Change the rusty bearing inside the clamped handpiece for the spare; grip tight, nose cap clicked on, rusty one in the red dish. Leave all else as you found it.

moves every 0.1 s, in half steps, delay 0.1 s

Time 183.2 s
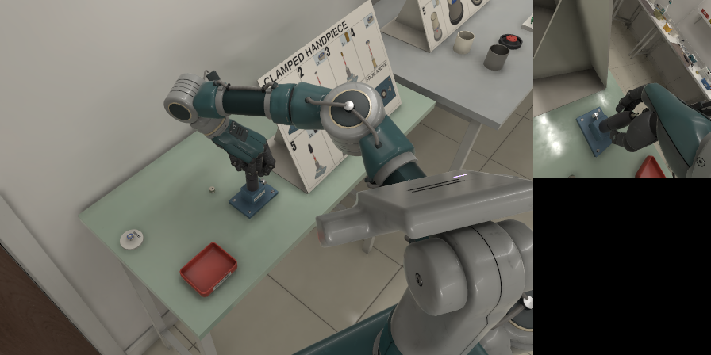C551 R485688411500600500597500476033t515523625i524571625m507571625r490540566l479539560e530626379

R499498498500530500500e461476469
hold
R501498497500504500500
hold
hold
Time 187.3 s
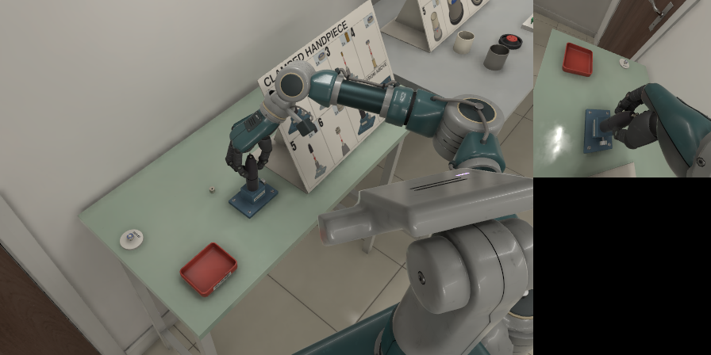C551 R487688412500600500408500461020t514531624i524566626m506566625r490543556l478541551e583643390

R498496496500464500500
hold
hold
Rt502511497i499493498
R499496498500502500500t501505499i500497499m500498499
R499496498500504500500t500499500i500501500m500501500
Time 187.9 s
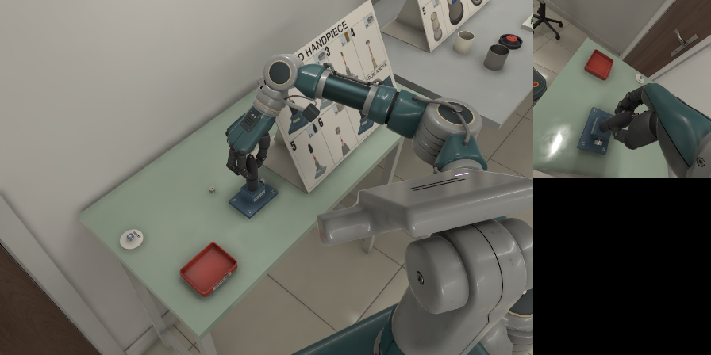C551 R487688412500600500420500440020t514530624i524565626m506566625r490543556l478541551e575645390

R499496498502512499500i500501500m500501500
R498496496502546499500t500498500i500502500m500502500
R500498496502582499500t500498500i500502500m500502500e569478493
R502498495500598500500t500496500i499505500m500504500e571460489
R500498496500596500500t501496500i499504500m500502500r500498504l500499504
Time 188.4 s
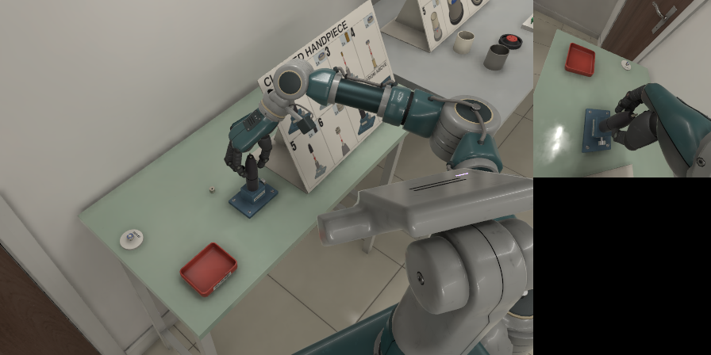C551 R487687412501600500403501474027t514527624i524568626m506569625r490543556l478541551e582644390

R498500494501592502500i500502500r500499503l500499503e535450490
R498500494501588502500r500498507l501497504
R498500494500586500500l501499504e498448494
R498500496500586500500r500499505l500500504
R498500496500588500500
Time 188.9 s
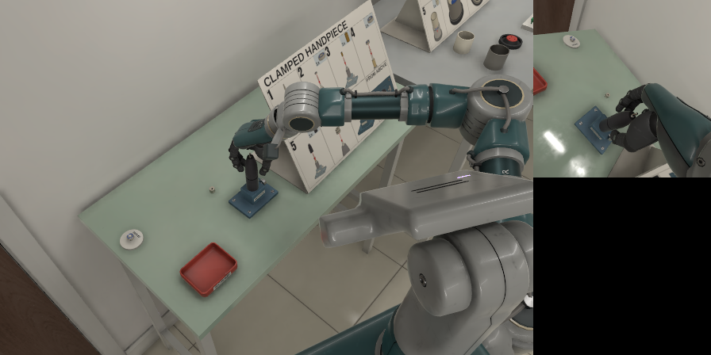C551 R487687412500600500413500549033t514523624i524571626m506571625r490540564l479539557e589631388

R498500496500592500500l500500502e454474504
R497500497499602498500r500500501
R495498498501608497500
R496500495501612497500e399488503
R497500497501612497500
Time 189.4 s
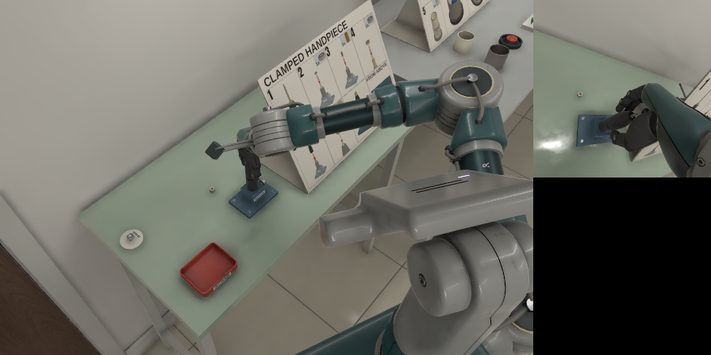C551 R486687412499600500480500598033t514523624i524571626m506571625r490540566l478539560e576625389

R498500496501612497500e396500494
R498500496499610498500
R498500496499610498500e399498482
R498502496498612496500e405494475
R498500496498612496500e407488470
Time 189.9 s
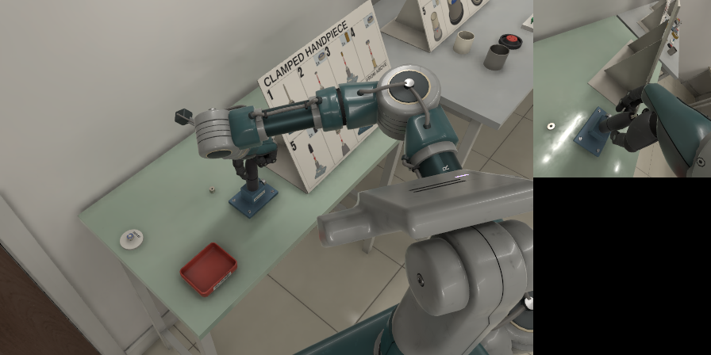C551 R486687412499600500568500573033t514523624i524571626m506571625r490540566l478539560e552624387

R498500496499610498500e415494469
R497498499502610499500e425506471
R498498496502596499500e443516478
R498498496500568500500e461512484
R501500497500546500500
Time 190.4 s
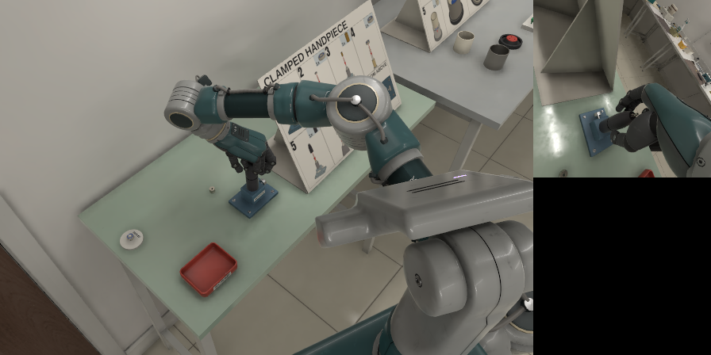C551 R485687411500600500600500492033t514523624i524571626m506571625r490540566l478539560e533623380

R501500497500538500500e477512492
R501502497499538498500e468498481
R501500497499538498500e456478469
R499496498500526500500
Re484494487
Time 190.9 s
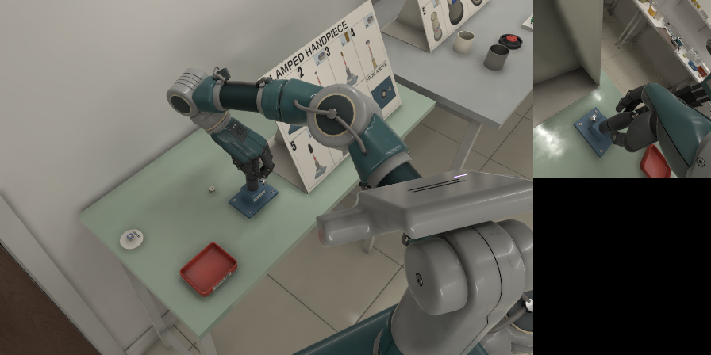C551 R486688412501600500591499459033t514523624i524571626m506571625r490540566l478539560e526622376

hold
hold
hold
Rt501505500i500493499m500496500
hold
Ri500494500m500496500
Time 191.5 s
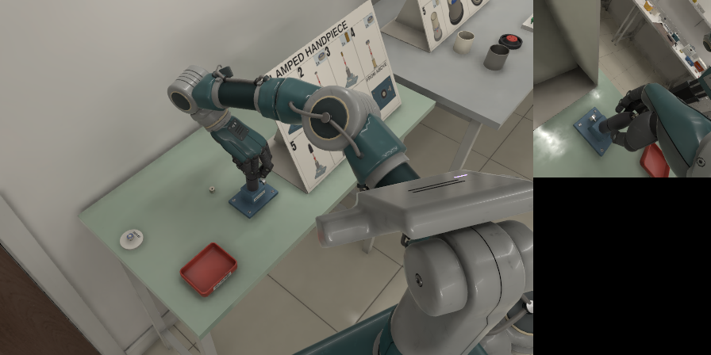C551 R486687412500600500590500457027t515526624i524567625m506568625r490540566l478539560e524621374

Rt500504500i500496500m500496500
Rt500499500i499501500m501496500
Rt500501500i499498500m501500500
Rt500506498i499496499m500498499r500500499l500500499
Rt501511497i499493498m499496498r500500497l501500497
R498500496500482500500e503502501
R500500496500440500500t501510498r500500497l501501497e524490511
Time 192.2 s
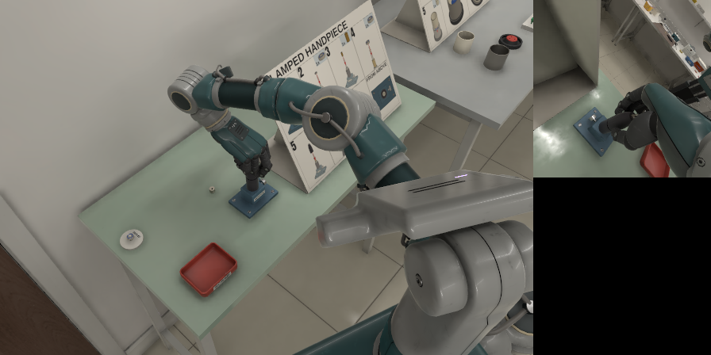C551 R486687412500600500591500458021t515529624i524564625m506565625r490540564l479539558e524621374

R500500494501406502500m500496499r500500497e547486524
R500498496501392502500t500511498i499493499m500496499r500500497l500500498e558478523
R500498496501390502500t500513496i499492498m500495498r500500497l500500498
R500498496500388500500t500514496r500500497l500500498
R502500495498388501500l500501498e568470517
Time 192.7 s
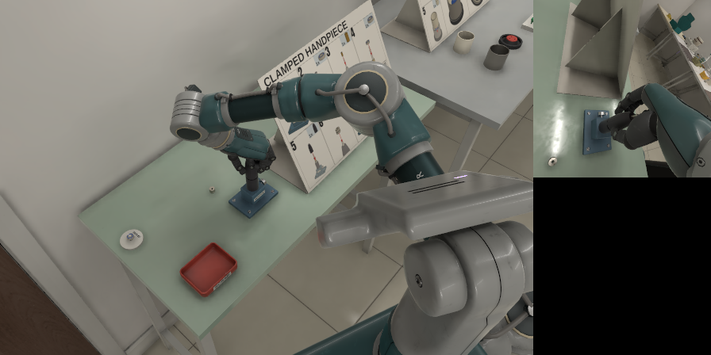C551 R486687412500600500593500538020t516529624i524564626m506564625r490540560l479540554e535615378

R502500495498390501500r500501498l500501498e584490525
R502498495500390500500e596508531
R502498495500390500500
R502498495500390500500t499513496r499501499l500501499
R503498497498390501500e604506510
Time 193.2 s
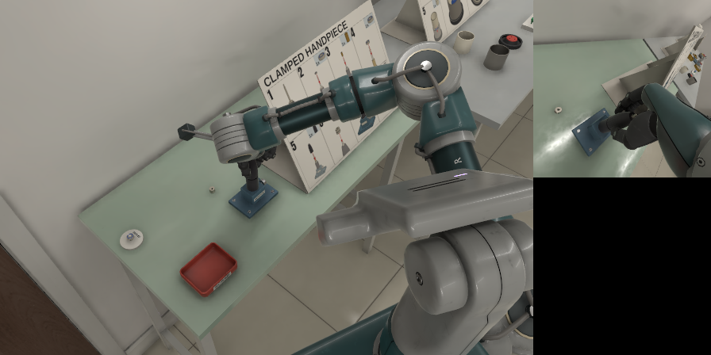C551 R486687411500600500521500598020t516529624i524565626m506564625r491541557l478541552e557612384

R503498497498390501500
R503498497499390503500t498512496i499491497m500494498r500502499e598518502
R503498497499396503500
R503498497499408503500
R501498497498416501500
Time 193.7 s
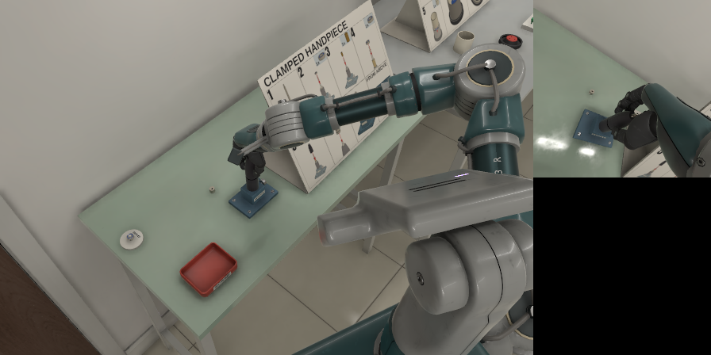C551 R486687412501600501434500575020t515530624i524565625m506566625r490543556l478542551e580615385

R502498499498422501500
R502496499498424501500
R500496500498424501500e513574514
R500496500498418501500e503608518
R500496500496412502500
